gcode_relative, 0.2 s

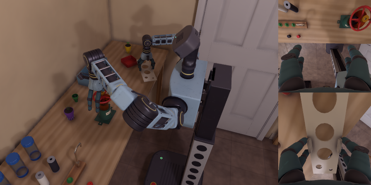R 383 -418 930, 0 0 -100, -86 -51 0, 83, tips 19 -50 131, 19 50 132, -19 50 132, -19 -50 132. L 402 252 1195, 0 0 -100, 0 -100 0, 112, tips 19 66 131, 19 -66 131, -19 -66 131, -19 66 131. Base. Camera 5 881 1890, 23 -70 -67, -95 -32 1

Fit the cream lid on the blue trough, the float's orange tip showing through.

T1 G91 G1 X2.2 Y0.4 Z6.8 A0.0 B0.0 C13.1 S68.4
